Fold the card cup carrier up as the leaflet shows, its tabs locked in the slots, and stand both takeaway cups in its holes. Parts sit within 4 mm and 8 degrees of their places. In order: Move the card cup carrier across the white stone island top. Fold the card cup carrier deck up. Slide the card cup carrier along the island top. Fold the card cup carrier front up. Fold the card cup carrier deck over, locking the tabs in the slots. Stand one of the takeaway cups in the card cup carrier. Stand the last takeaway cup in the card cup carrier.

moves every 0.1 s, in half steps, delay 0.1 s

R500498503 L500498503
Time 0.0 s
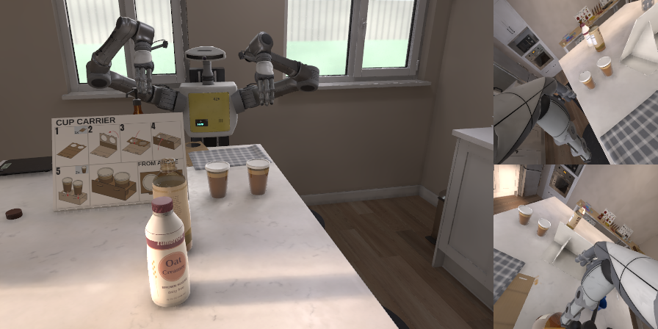C520 R399555621500600500512500401104t509490633i525612635m507613635r489613631e329547681 L510566619500600500488500599104t509510633i525388635m506387635r489387631e569557696

B499502498
B498507495
B497514489
B495521483
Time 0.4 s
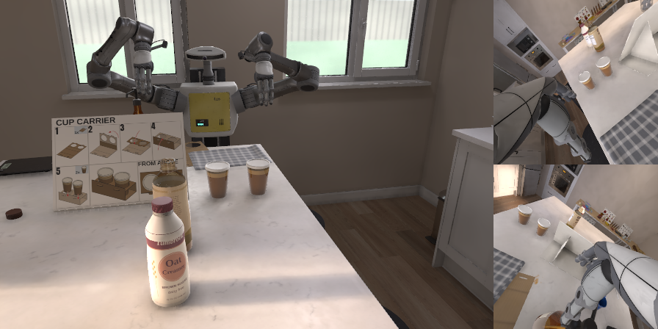C520 R399555622500600500511500401104t509490633i525612635m507613635r489613631e330547682 L510566619500600500489500599104t509510633i525388635m506387635r489387631e569557696

B493527478
B491534473
B490540467
B489546462
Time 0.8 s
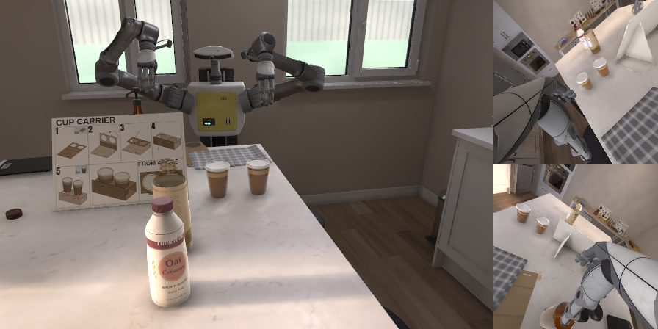C520 R401555631500600500504500400104t509490633i525612635m507613635r489613631e335547694 L511566619500600500497500600104t509510633i525388635m506387635r489387631e575556692

R504498502 B488551458
B487556455
B486561452
B485565448
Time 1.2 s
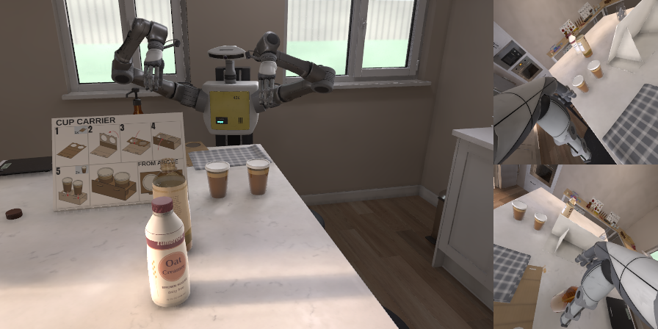C520 R404555644500600500491500400104t509490633i525612635m507613635r489613631e347547714 L513566619500600500509500600104t509510633i525388635m506387635r489387631e585556683

B485567446
B484569444
B484570443
B484572441
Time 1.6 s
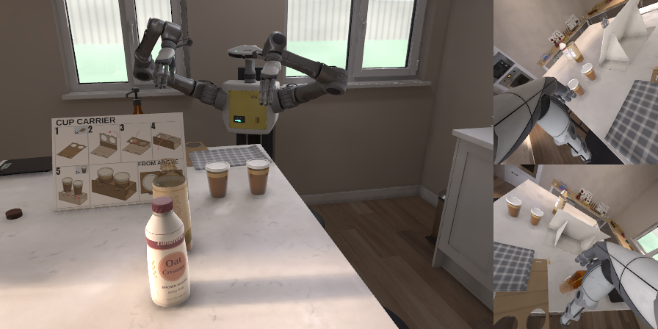C520 R412555661500600500475500403104t509490633i525612635m507613635r489613631e366547739 L515566619500600500525500597104t509510633i525388635m506387635r489387631e596556671

B484572442
B484572443
B484571444
B485568445
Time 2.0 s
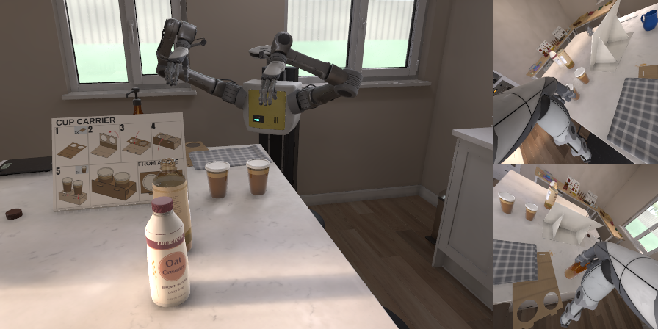C520 R424555678500600500458500409104t509490633i525612635m507613635r489613631e391547762 L517566618500600500542500591104t509510633i525388635m506387635r489387631e606557655

B485565447
B486562449
B487559452
B488553457
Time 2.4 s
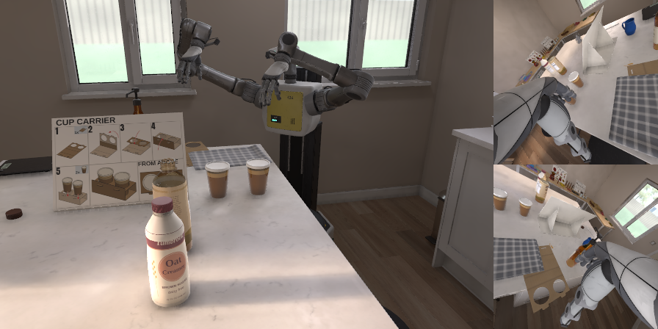C520 R436555690500600500445500417104t509490633i525612635m507613635r489613631e418547780 L519566617500600500555500583104t509510633i525388635m506387635r489387631e613557640

B488548461
B489543465
B491538470
B492531475
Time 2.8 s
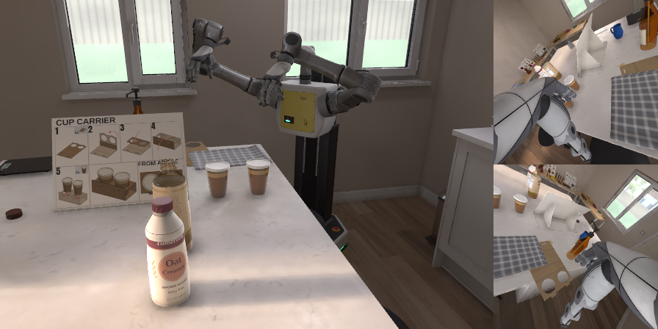C520 R446555698500600500436500423104t509490633i525612635m507613635r489613631e439547790 L520566616500600500564500577104t509510633i525388635m506387635r489387631e616557627

B494524481
B496517486
B497510491
hold
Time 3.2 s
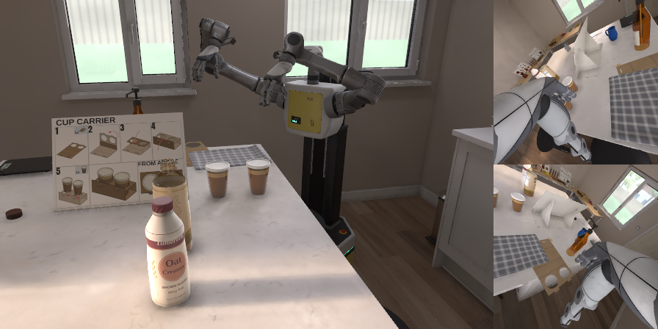C520 R451555701500600500432500427104t509490633i525612635m507613635r489613631e450547793 L521566615500600500568500573104t509510633i525388635m506387635r489387631e617557621

hold
hold
hold
hold
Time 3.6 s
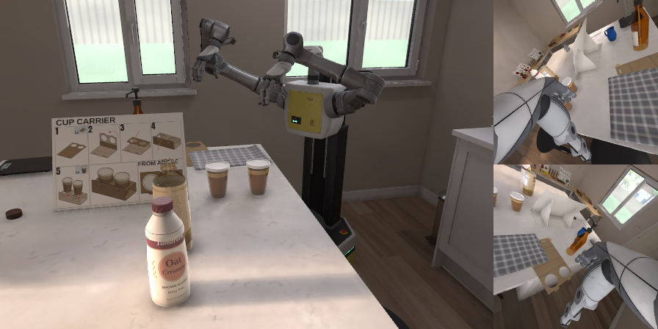C520 R451555702500600500431500427104t509490633i525612635m507613635r489613631e451547794 L520566616500600500569500573104t509510633i525388635m506387635r489387631e617557620

hold
hold
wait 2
Rr500496501
Rr499475498
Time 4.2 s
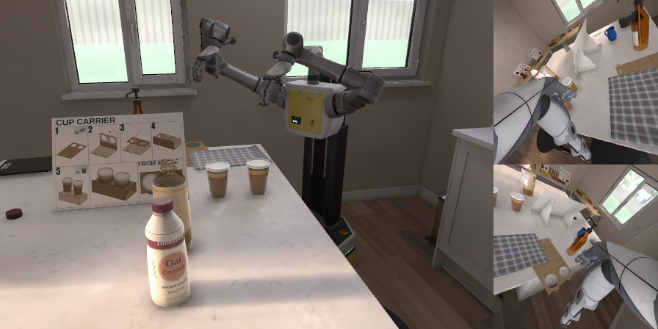C520 R451555702500600500432500427104t509490633i525612635m507613635r489613631e451547794 L521566616500600500569500573104t509510633i525388635m506387635r489387631e617556620

Ri501500500r499439478
Rr500436450
Rr502459444
Rr502489461
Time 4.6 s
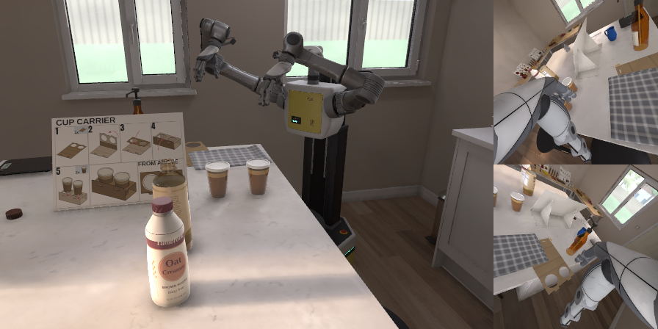C520 R451555702500600500432500427104t509490633i526612635m507613635r488547598e451547794 L521566615500600500569500573104t509510633i525388635m506387635r489387631e617556620

Rr501500485
Rr500500496
hold
R506502498499500498500
R512508493494498492500
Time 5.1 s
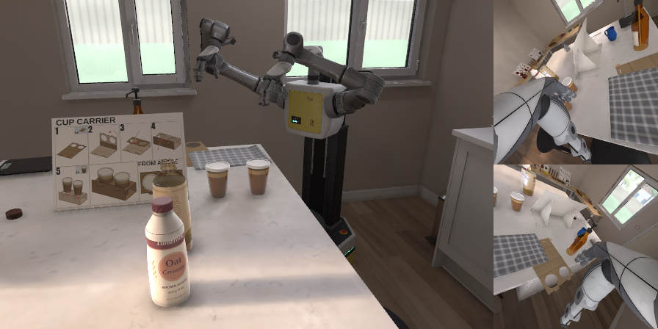C520 R451555702500600500432500427104t509490633i526612635m507613635r489543572e451547794 L521566615500600500568500573104t509510633i525388635m506387635r489387631e617557620

R521514484491498485500
R530520477487498477500e493516498
R541524468483498468500e492520499
R553524464479500456500e488528501
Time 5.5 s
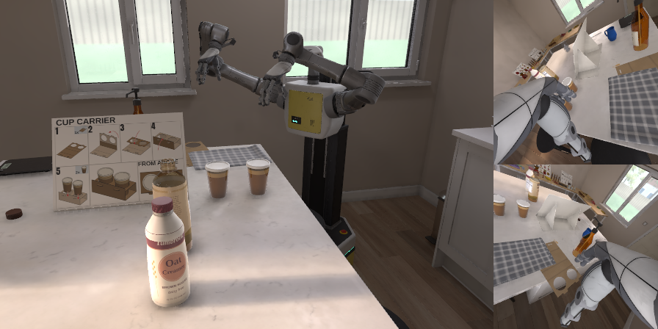C520 R455558698510599494433503426104t509490633i526612635m507613635r489543572e450550794 L521566615500600500569500573104t509510633i525388635m506387635r489387631e617557620

R562524462476504446500e486534505
R568516460474508434500e485542507
R571504461473512422500e485544507
R568486460473516410500e486546508
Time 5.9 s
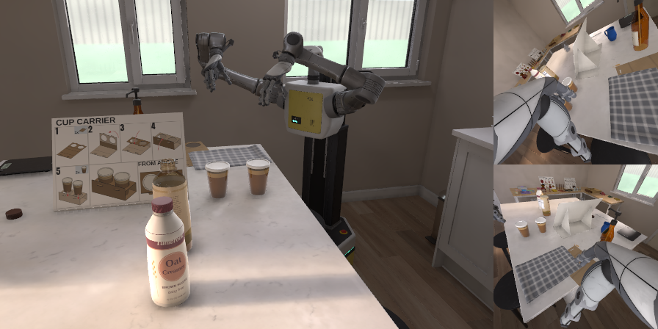C520 R469563689545586478434515426104t509490633i526612635m506613635r489543572e448556795 L521566616500600500569500573104t509510633i525388635m506387635r489387631e617556620

R561466461476524397500e487546510
R545446460482530385500e488548507
R524428459486536374500e488548504
R495414458492540365500e490544503
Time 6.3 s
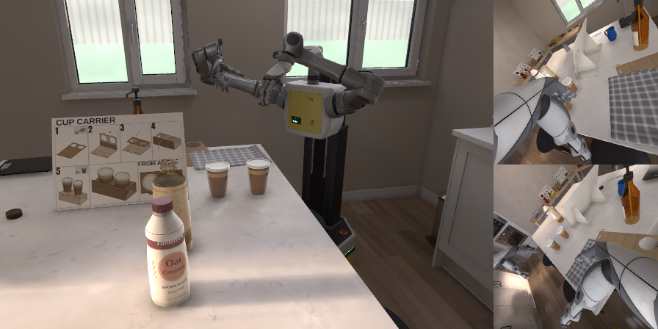C520 R483554679584532455445548432104t509490633i526612635m506613635r489543572e445564798 L521566616500600500569500573104t509510633i525388635m506387635r489387631e617557620

R469410460497540358500e491540502
R443418463501536355500e493534498
R423432466506534351500
R407454468509530349500
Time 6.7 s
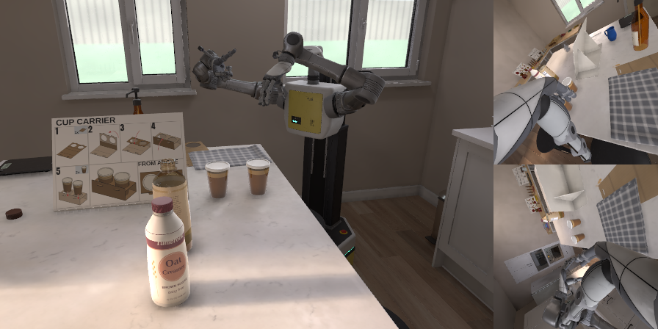C520 R476533669558453433495579439104t509490633i526612635m506613635r489543572e444571798 L521566616500600500568500573104t509510633i525388635m506387635r489387631e617557620

R398480473510528346500
R392510478511526345500
R393540482510526346500
R399570487508528347500e496522485
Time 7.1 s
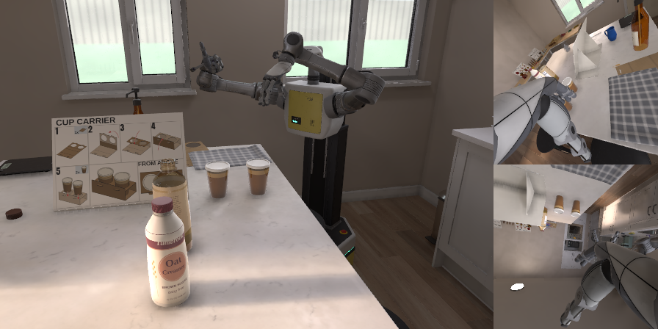C520 R451527663475439425562550439104t509490633i526612635m506613635r489543572e443575797 L521566615500600500568500573104t509510633i525388635m506387635r489387631e617557620

R413596492506530351500e496520485
R426614499506534354500e497514487
R442630507506540361500e498516484
R461636515505544370500e498516484
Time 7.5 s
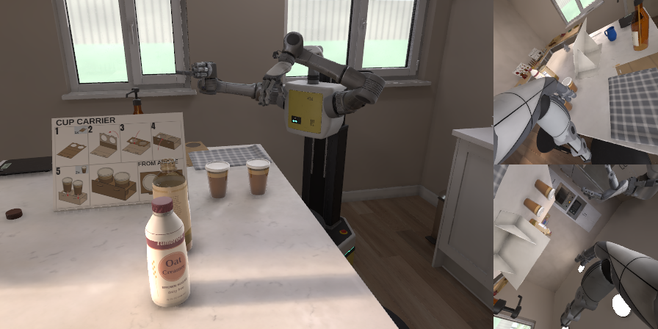C520 R429549661424504435562477425104t509490633i526612635m506613635r489543572e443578795 L521566615500600500569500573104t509510633i525388635m506387635r489387631e617556620

R477632523504550381500e499508483
R488626530505556392500e500504480
R497616532507558404500e500502477
R507604535509560417500e500496474
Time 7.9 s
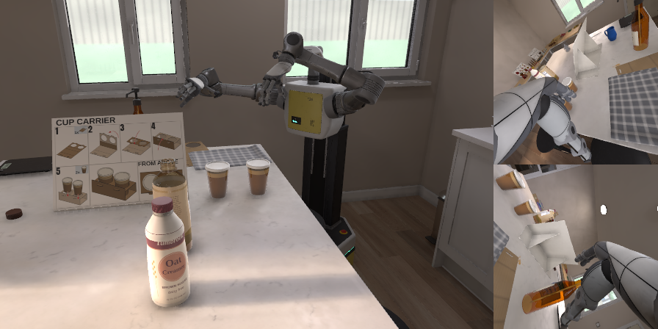C520 R423580666440570461497449414104t509490633i526612635m506613635r489543572e442581793 L521566615500600500568500573104t509510633i525388635m506387635r489387631e617557620

R512592539511560429500e500496474
R513574540510560441500e500496474
R512560539512556453500e502490473
R514550537511552461500e502492476
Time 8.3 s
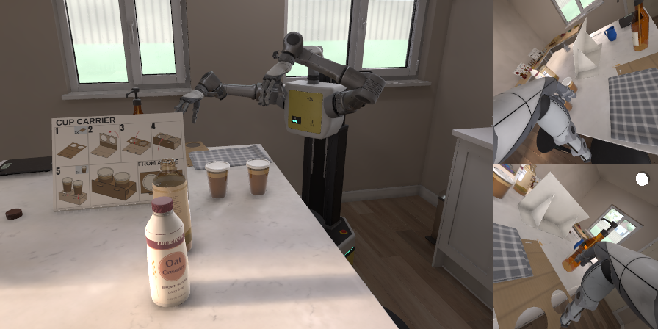C520 R426602675475595484438471427104t509490633i526612635m506613635r489543572e442580789 L521566615500600500569500573104t509510633i525388635m506387635r489387631e617556620

R511538534511546471500e502494476
R512530531511540479500e503490478
R511522527511534484500e502490480
R509514521509526488500
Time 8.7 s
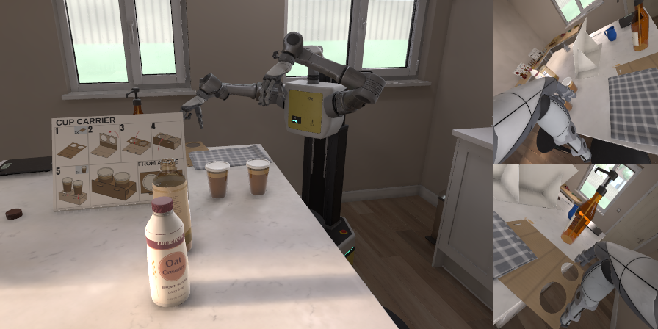C520 R429611683494600495413493451104t509490633i526612635m506613635r489543572e443578786 L521566615500600500568500573104t509510633i525388635m506387635r489387631e617556620

R505506514505518494500
R503502508503510498500
hold
R502498503
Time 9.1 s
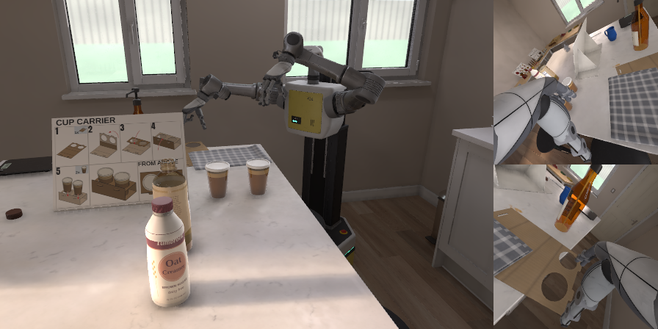C520 R430614686500600500407500464104t509490633i526612635m506613635r489543572e443578784 L521566615500600500569500573104t509510633i525388635m506387635r489387631e617556620

hold
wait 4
R502496503
hold
hold
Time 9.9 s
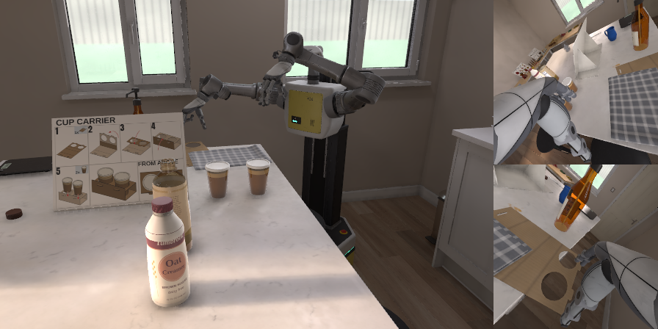C520 R431614686500600500407500464104t509490633i526612635m506613635r489543572e443578784 L521566615500600500568500573104t509510633i525388635m506387635r489387631e617556620

hold
R499502498t501504501i500497501m500498500
R496506495t501507501i500494501m500494500
R492510493t502510500i500491500m500491500
R487512490t502511500i500490500m500489500
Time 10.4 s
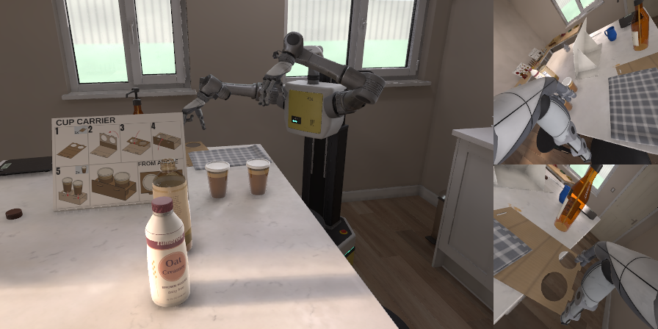C520 R430614686500600500407500464100t509494634i526609636m506611635r489543572e443578784 L521566615500600500568500573104t509510633i525388635m506387635r489387631e617556620

R486516488t502510500i500491499m500489500
R485516487t502510500i500491500m500489500
R485516487t502510500i500490500m500489500
R483516488t502511500i500489500m500489500
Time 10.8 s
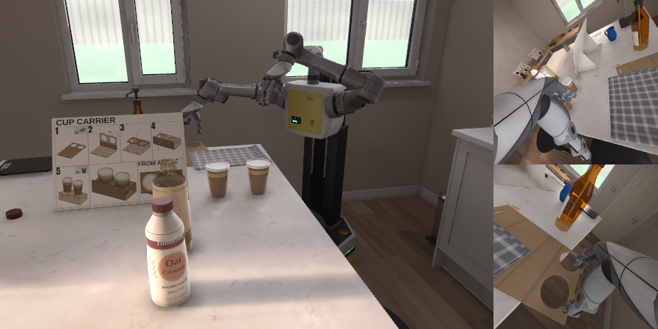C520 R427618683500600500407500464074t511506634i526597635m506597635r489543572e443580781 L521566615500600500569500573104t509510633i525388635m506387635r489387631e617556620

R483518488t502509500i500489500m500489500
R483518488t500507500i500497500m500496500r500500499
R486518488t500498500i500499500
R486516488499500498500t500499500i500498500m500498500
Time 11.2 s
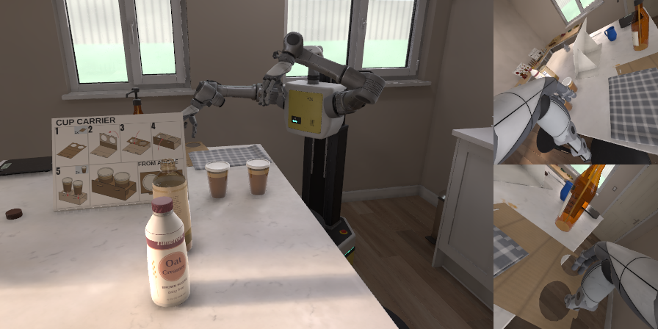C520 R423622680500600500407500464051t513518634i526585636m506584635r489543572e443583779 L521566615500600500569500573104t509510633i525388635m506387635r489387631e617556620

R487516490t500504499i500496499m500496499
R491516492t501520497i499490499m500490498r500501498
R495516496t500502500i500499500m500499500r500500501e501504494
R499514498
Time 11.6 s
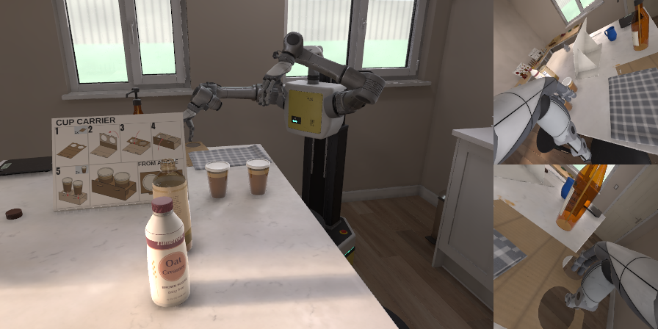C520 R420626677501600500407501464043t514522633i526581635m506581634r489543570e443585777 L521566615500600500568500573104t509510633i525388635m506387635r489387631e617556620

R501512502
R503514500
R501516502
R501514502
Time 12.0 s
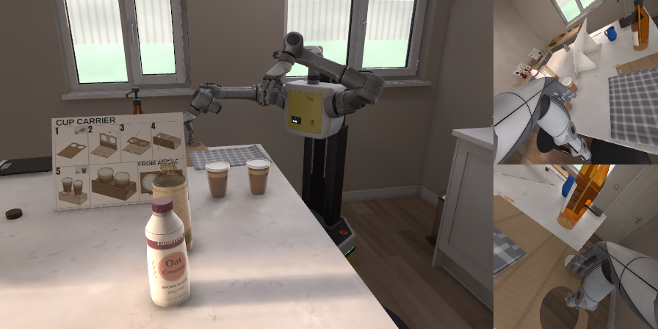C520 R419629677501600500407501464046t514520634i526582635m506582635r489543572e443586777 L521566615500600500568500573104t509510633i525388635m506387635r489387631e617556620

R501510502
hold
R501500502
Rt500501500i500498500m500499500
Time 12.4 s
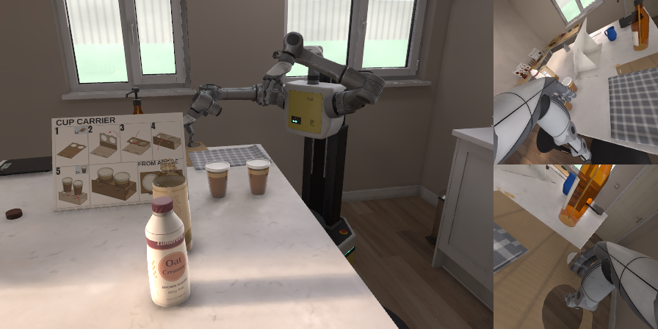C520 R419632677501600500407501464047t513519634i526582635m506582635r489543572e443587777 L521566615500600500568500573104t509510633i525388635m506387635r489387631e617556620

Rt501504500i500495500m500495500
hold
Rt501504500i500495500m500495500
Rt501503500i500495500m500495500
Rt500503500i500495500m500495500
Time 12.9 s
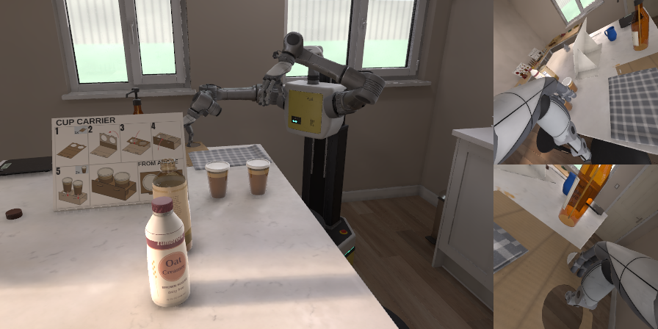C520 R419632677501600500407501464038t514523634i526577635m506577635r489543572e443587777 L521566615500600500569500573104t509510633i525388635m506387635r489387631e617556620

Rt500503500i500495500m500495500
Rt500503500i500495500m500495500
Rt501503500i500495500m500495500
Rt501503500i500495500m500495500
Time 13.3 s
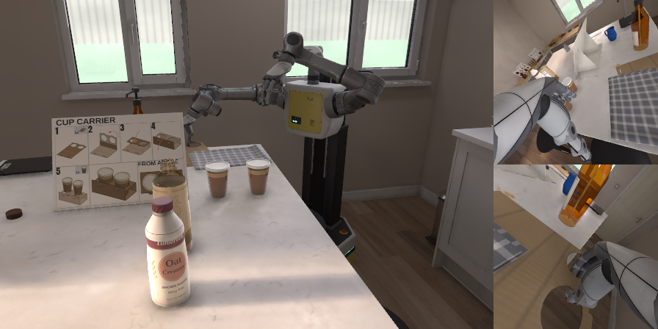C520 R419632677501600500407501464029t515526634i526571635m506571635r489543572e443587777 L521566615500600500569500573104t509510633i525388635m506387635r489387631e617556620

Rt500499500i500495500m500495500
Rt500506499i499497499m500498499r500500499
Rt502521495i498492497m500493496r500500497
Rt504534489i498487495m500488494
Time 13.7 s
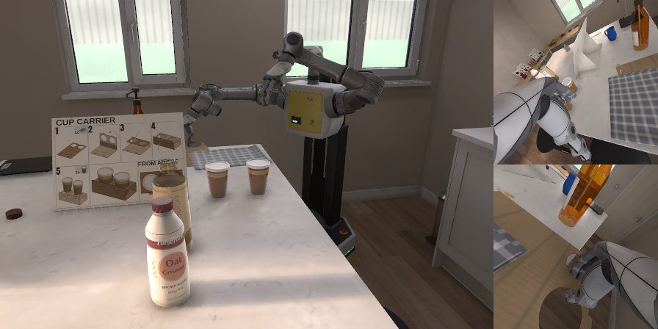C520 R419632677501600500407501464025t514525634i526567636m506567636r489543572e443587777 L521566615500600500569500573104t509510633i525388635m506387635r489387631e617556620

Rt504535487i498485494m499485493r500500497
Rt501521491i498487495m499488495r500500497
Rt499511496i498486495m500493498r500500497
Rt499510496i498485495m500494499r500500497
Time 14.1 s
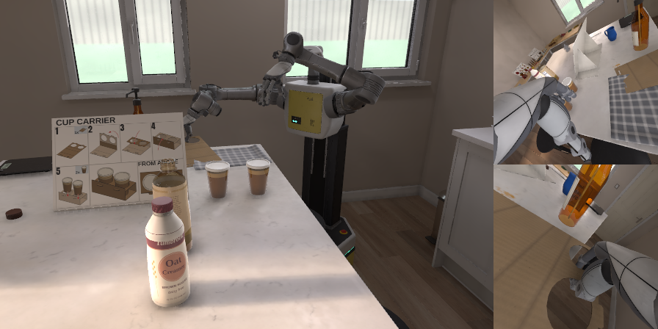C520 R419632677501600500407501464000t519550628i524560633m506555629r489543568e443587777 L521566615500600500569500573104t509510633i525388635m506387635r489387631e617556620

Rt499513495i498484495r500501497
Rt500516493i497484494m500494498r500501497
R501496507t500518493m500494498r500501497
R498494514t500519492i496484493m500494497r500501497
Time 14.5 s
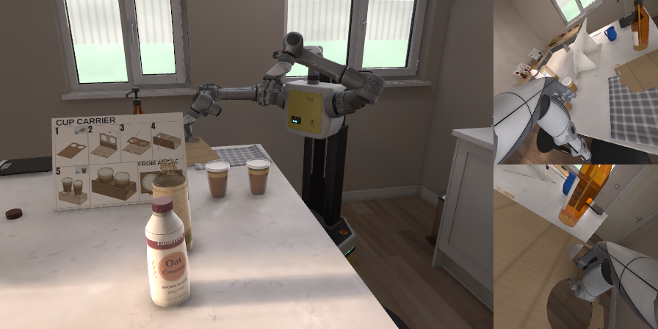C520 R419632677501600500407501464000t519548629i525557634m506552630r489544564e443587777 L521566615500600500569500573104t509510633i525388635m506387635r489387631e617556620

R493492523t500518492i496484493m499493497
R489490531t500519491i496482492m499492496r500501498
R487486538t499518492r500502499
R488482540t500519491m498492496
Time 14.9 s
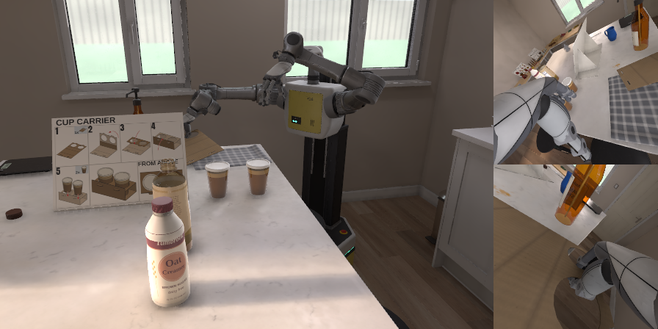C520 R418631681501600500407500464000t519549630i524557634m507550631r489545561e442587781 L521566615500600500569500573104t509510633i525388635m506387635r489387631e617556620

R488474537t500521490i500483493m498494497
R489466531t500522489
R491456525t500522489i502482492m499495497
R493450523t500522489
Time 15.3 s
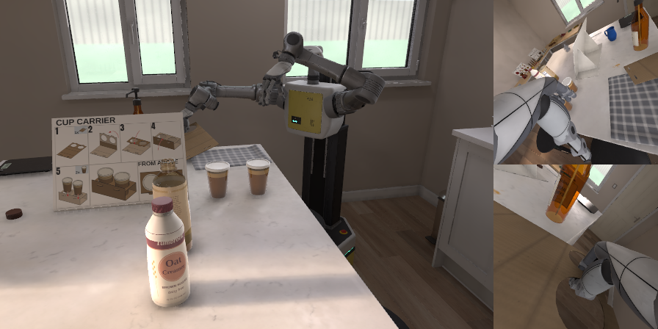C520 R415626689501600500407500464000t518548631i518558635m505546629r489547560e442584789 L521566616500600500569500573104t509510633i525388635m506387635r489387631e617556620

R494452522t500521490m500496498
R493454521t500521490e503474510
R497464515t502523489
R500476510t502523488
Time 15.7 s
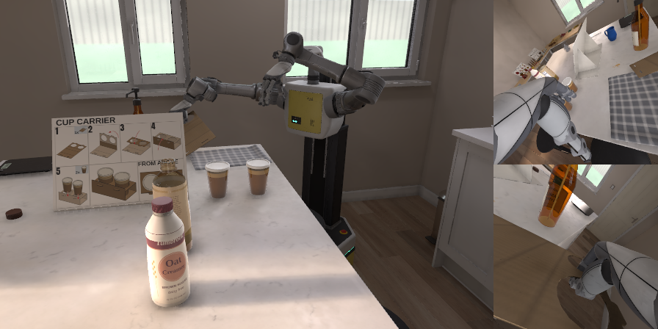C520 R413616693501600500407500464000t519549631i518558635m506546629r489547560e443579793 L521566616500600500568500573104t509510633i525388635m506387635r489387631e617557620

R501488504t502523488m499495497
Rt502523488
Rt502523488
R501498502t502524488i501481492
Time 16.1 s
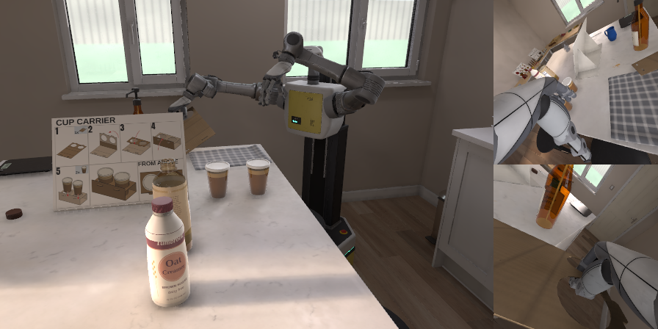C520 R412614695501600500407501464000t519549631i519557635m506546630r489547560e443577793 L521566615500600500568500573104t509510633i525388635m506387635r489387631e617557620

R501496502t502524488
R501492502t502524488i499480491
R503484500t502523488i492485493m498493497
R503474500500498500500t502523488i492484493
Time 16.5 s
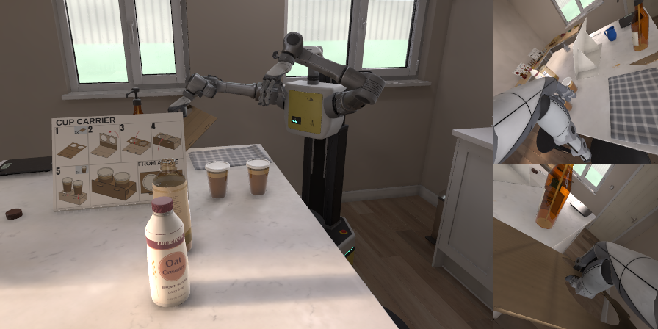C520 R412613695501600500407501464000t519551630i529553635m507547630r489547560e443577793 L521566616500600500569500573104t509510633i525388635m506387635r489387631e617557620

R504464502500494500500t502523488
R506458501500486500500t502524488i497479491
R508456501498476501500t502525487m499493496
R510458503498466501500t502518491i496484493m499496498
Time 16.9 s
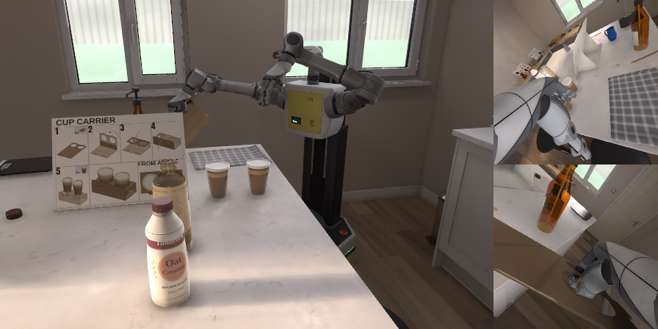C520 R413607695501600500409501459000t519550631i526556636m506546630r489547560e443574794 L521566615500600500569500573104t509510633i525388635m506387635r489387631e617557620

R510460503500460500500t501516493i495486494m499497499
R511462501500458500500t501515493i494484493m500499500
R513464500500456500500t502518491i493482492m500498499
R512462503499456498500t503522488i492480491m500496497
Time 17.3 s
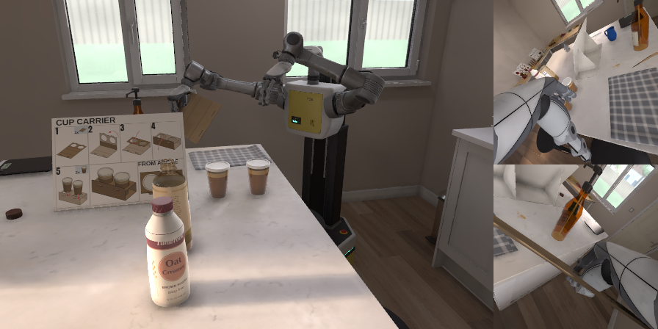C520 R415599695500600500423500436000t519552631i528555636m505543629r489547560e444572797 L521566616500600500569500573104t509510633i525388635m506387635r489387631e617557620

R512462503499456498500t503523488i490480491e503486508
R511462501497456500500t503522488m500496497
R511462501498456501500t503522488i493476489
R511464501500456500500t504523487i491477489m500496498
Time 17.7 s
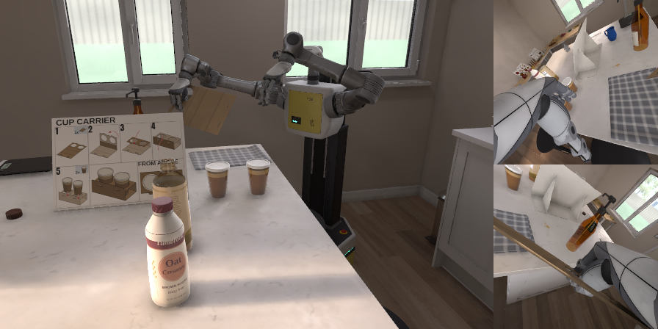C520 R417591695500600500448500414000t519552631i528556636m505541628r489547560e445569800 L521566616500600500569500573104t509510633i525388635m506387635r489387631e617557620

R513464500500456500500t504524487
R513462500499456498500t504524487
R514462502499456498500t504524487i491477489
R514464502500458500500
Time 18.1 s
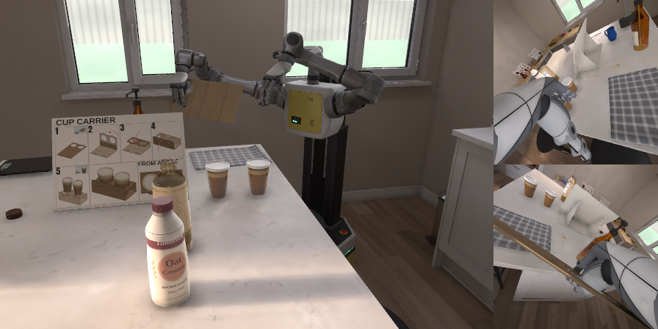C520 R419584695500600500479500402000t519553631i528556636m505540628r489547560e445567798 L521566615500600500568500573104t509510633i525388635m506387635r489387631e617557620

R511464501500458500500i491476488
R511466501500460500500
R511472501502466499500
R508478501502476499500
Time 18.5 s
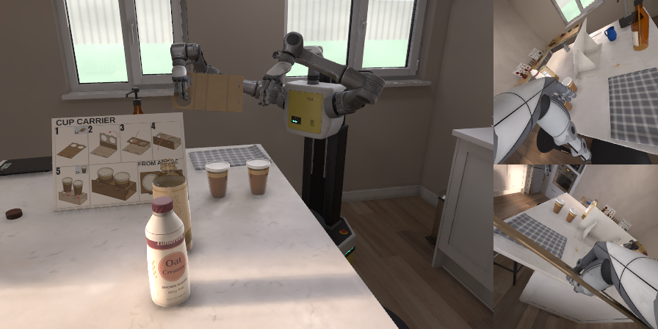C520 R421576695500600499510499401000t519553631i527556636m505540628r489547560e445566792 L521566616500600500568500573104t509510633i525388635m506387635r489387631e617557620

R506484501500484500500
Ri491474488
hold
Ri491474487
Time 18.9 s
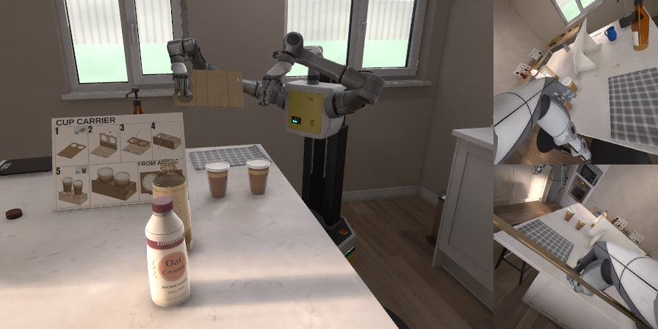C520 R422573695500600499523499403000t519553631i527557636m505540628r489547560e445565788 L521566615500600500569500573104t509510633i525388635m506387635r489387631e617557620

hold
Rt506524486i490474487
Rt506524487 B499504500
Rt506524487 B498511499
